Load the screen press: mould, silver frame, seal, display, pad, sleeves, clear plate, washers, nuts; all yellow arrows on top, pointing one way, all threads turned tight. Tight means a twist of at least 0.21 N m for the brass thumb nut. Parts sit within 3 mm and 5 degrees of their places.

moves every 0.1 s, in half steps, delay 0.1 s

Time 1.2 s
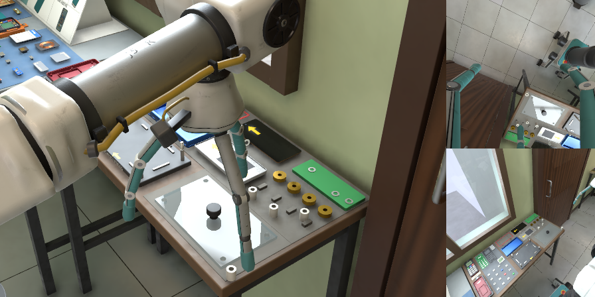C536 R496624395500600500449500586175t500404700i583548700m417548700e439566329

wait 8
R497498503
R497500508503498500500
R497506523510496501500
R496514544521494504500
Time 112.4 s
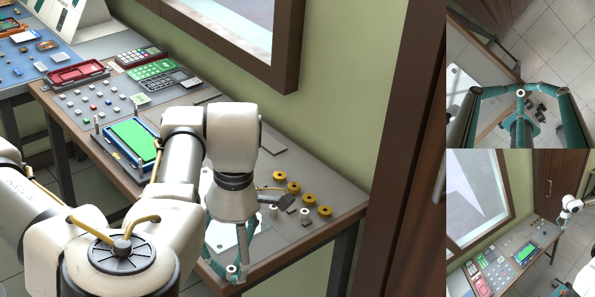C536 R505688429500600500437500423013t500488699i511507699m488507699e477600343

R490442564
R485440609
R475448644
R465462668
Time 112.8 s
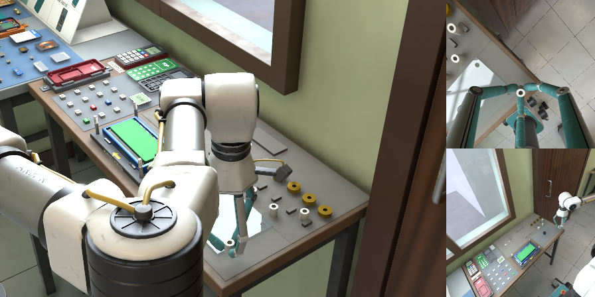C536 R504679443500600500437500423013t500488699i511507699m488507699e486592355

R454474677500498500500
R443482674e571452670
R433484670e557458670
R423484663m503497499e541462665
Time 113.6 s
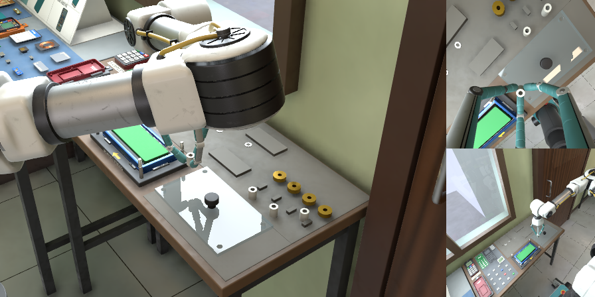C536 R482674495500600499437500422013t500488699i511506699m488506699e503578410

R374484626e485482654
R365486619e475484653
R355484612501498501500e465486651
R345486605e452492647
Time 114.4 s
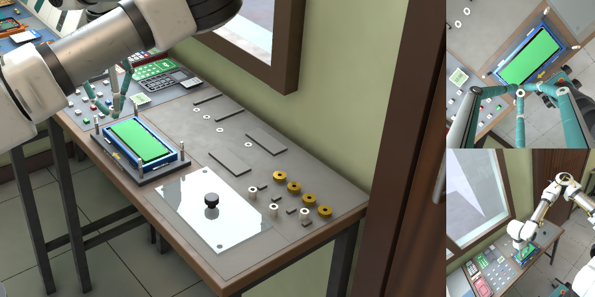C536 R438670529500600499438500422013t500488699i512506699m488506699e489573458

R448514521
R476512510
hold
hold
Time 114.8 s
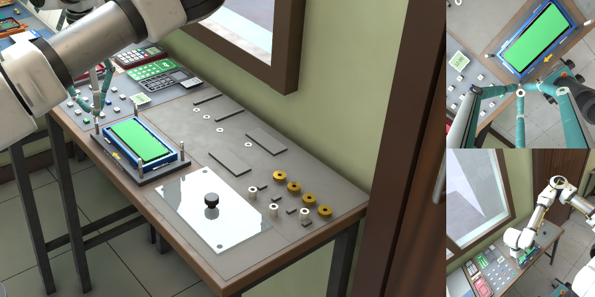C536 R432672532500600500438500422013t500488699i512506699m488506699e487575463

hold
R497498500
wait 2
R497502500
R499506501
R497508500
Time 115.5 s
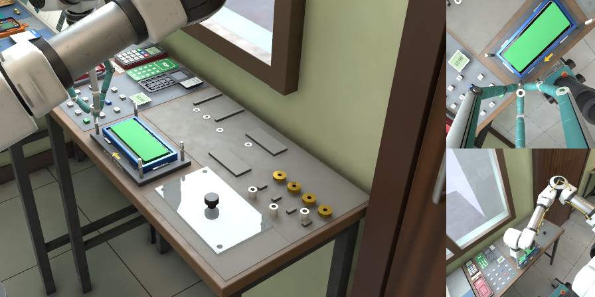C536 R432673532500600500438500422013t500488699i512506699m488506699e487575463

R497508503
R496508501
R497510500
hold
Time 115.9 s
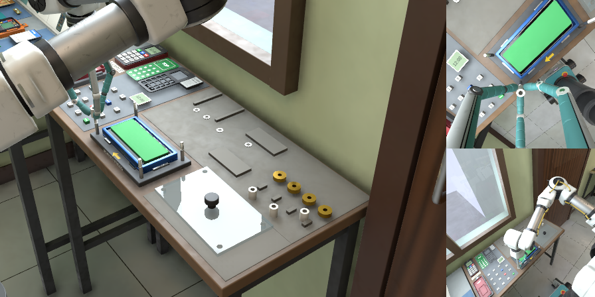C536 R432674532500600500438500422013t500488699i512506699m488506699e487576463

R497504500
hold
hold
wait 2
R497516500
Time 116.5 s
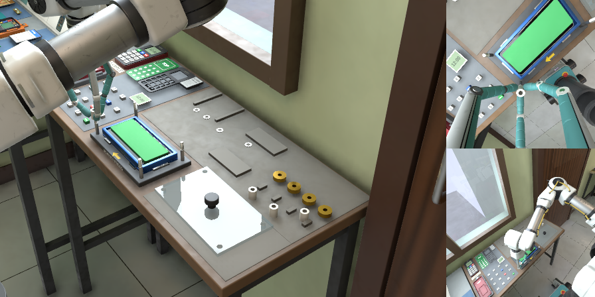C536 R432675532500600500438500422013t500488699i512506699m488506699e487576464

R497532500e501512504
R497546500
R499546501
R497542500
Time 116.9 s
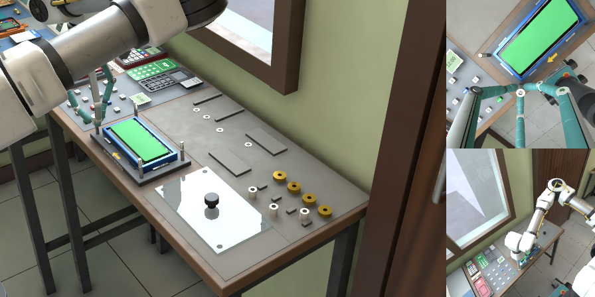C536 R432681532500600500438500422013t500488699i512506699m488506699e487579465

R499532501t500503499i497498499m503498499
Rt500501500i499499500m501499500
R499508501t500499500i501500500m499500500
Rt500498500i501501500m499501500
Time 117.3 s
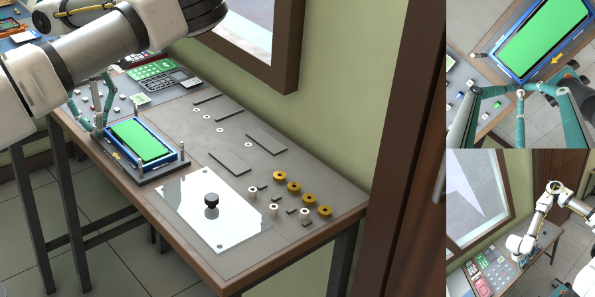C536 R432685532500600500438500422014t500487699i512507699m488507699e487581466

Rt500498500i502501500m498501500
Rt500498500i502501500m498501500
Rt500496500i503502500m497501500
Rm498501500
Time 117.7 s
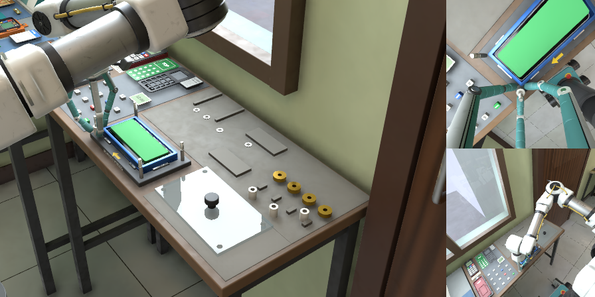C536 R432686532500600500438500422020t500484699i515508699m485508699e487582466

hold
Rt500499500m499501500
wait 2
R497490500
R497476500
R497448500
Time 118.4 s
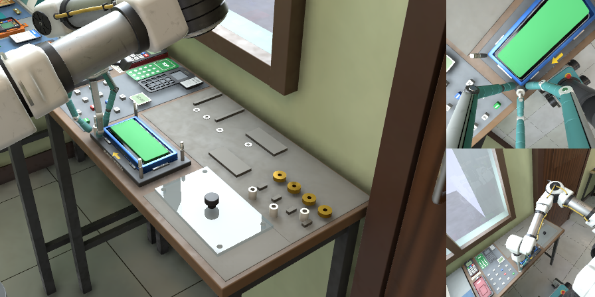C536 R432685532500600500438500422024t500481699i516509699m483509699e487581465

R499420499
R507404493
R520402483500502500500t500497500i503502500m498502500e508446455
R549428465
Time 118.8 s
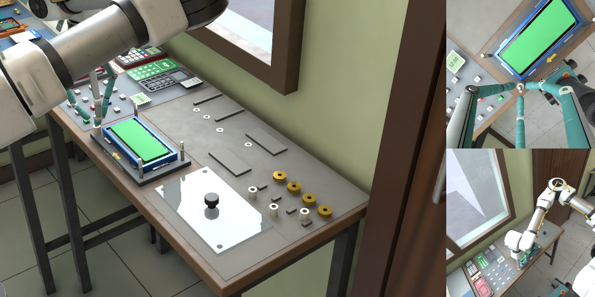C536 R432673531500600500438500422025t500481699i516509699m483509699e488574461

R579458446499504499500
R603490430499506499500
R619508420500508500500e553508378
R624518415500508500500
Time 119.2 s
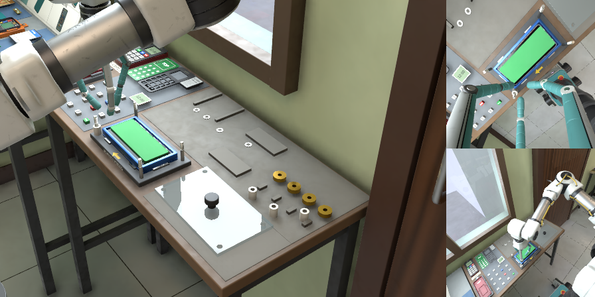C536 R445667523500600500436500423030t500478699i519511699m481511699e495572445

R624520412500508500500
R626524411499508499500
R627524412499508499500e529526371
R628522413499508499500e521524374
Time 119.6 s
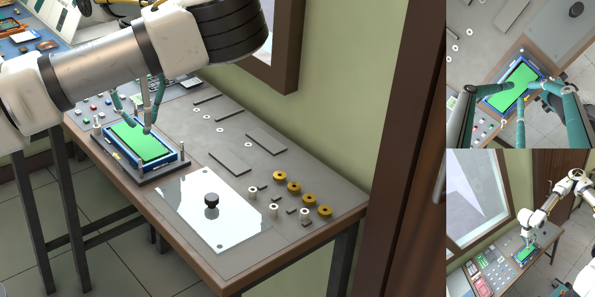C536 R466670509500600501432500426030t500478699i519511699m481511699e502576424

R627522412499506499500e511526378
R627522412499508499500e507528380
R627522412499508499500e501530388
R627522412499508499500e497532395
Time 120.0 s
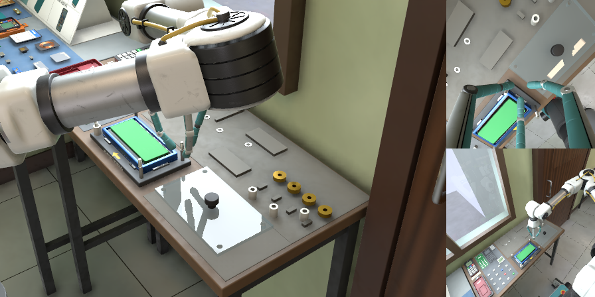C536 R487674495499600500429500429030t500478699i519511699m481511699e503580405

R628522413499508499500e493530402
R627522412e490530414
R624522415500506497500e487526419
R614522419500506497500
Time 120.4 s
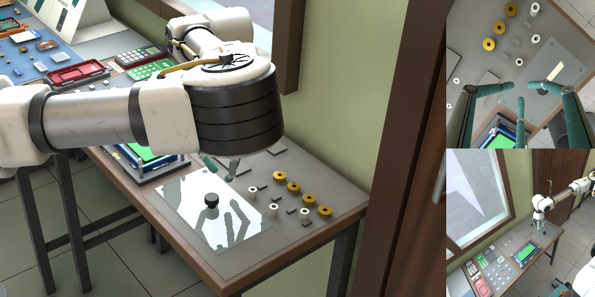C536 R508678481499600500427500432030t500478699i519511699m481511699e502584390

R603518430500506497500
R575512447499506499500
R547506467
R523502483
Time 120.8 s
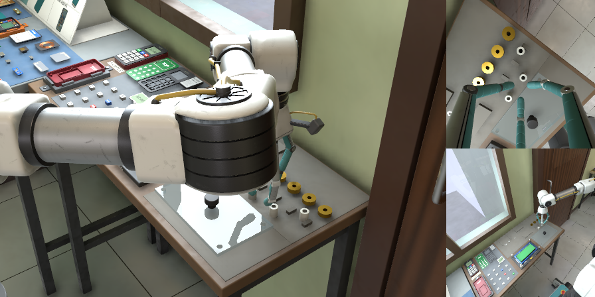C536 R524681470500600500424500434031t500478699i519511699m481511699e500588383

hold
R501498499
hold
hold
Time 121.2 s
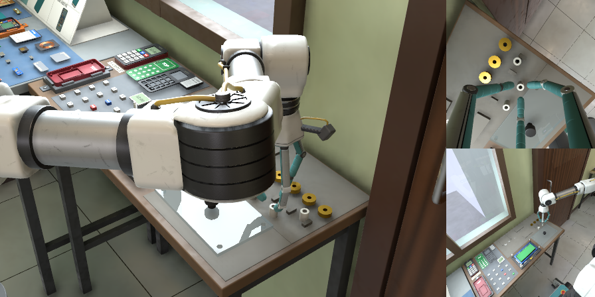C536 R526682469500600500424500435031t500478699i519511699m481511699e500588383

hold
hold
hold
R497496503
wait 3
R496508501e503516497
R496520501
R497530500
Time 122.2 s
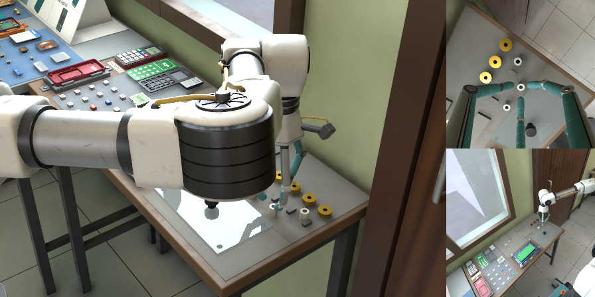C536 R526682469500600500424500435031t500478699i519511699m481511699e501589383

R497530500
R494526500
R494522500
hold
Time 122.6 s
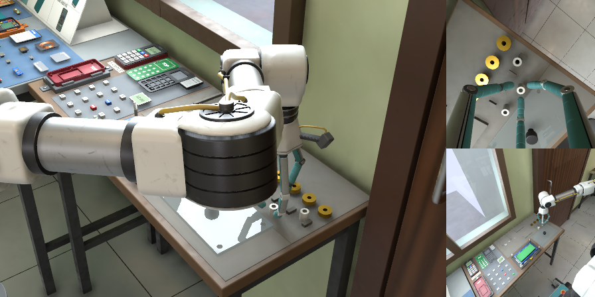C536 R526687469500600500424500435031t500478699i519511699m481511699e501592383

hold
hold
Rt500502500i498499500m502499500
Rt500504500i496498500m504497500
Rt500504500
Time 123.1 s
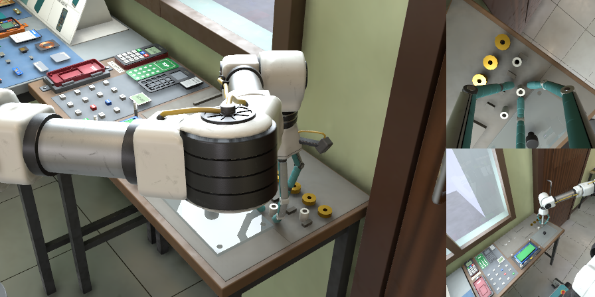C536 R526689469500600500424500435028t500479699i518510699m482511699e501592383

Rt500504500i496498500m504498500
Rt500504500i496498500m504498500
Rt500504500i496498500m504498500
Rt500504500i496498500m504498500
